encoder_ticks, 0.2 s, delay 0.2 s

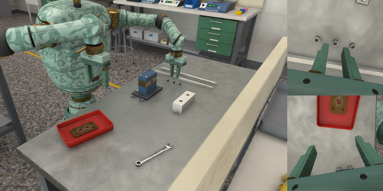R joints 121 53 -99 112 -112 115 -72, 450 -243 211, 0 0 -100, -100 -4 0, 74. L joints 90 51 -88 98 116 -103 -12, 511 277 49, -1 -1 -100, -100 2 1, 25. Torso joints 290. Base. Camera 1073 -790 629, -51 69 -51, 81 59 0
3429,2648,925,3318,770,3353,1233,74,3071,2631,1043,3158,3368,878,1907,25,290,0,0,2048

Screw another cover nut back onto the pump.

3429,2648,925,3318,770,3353,1233,74,3063,2628,1023,3153,3343,913,2065,25,290,0,0,2048
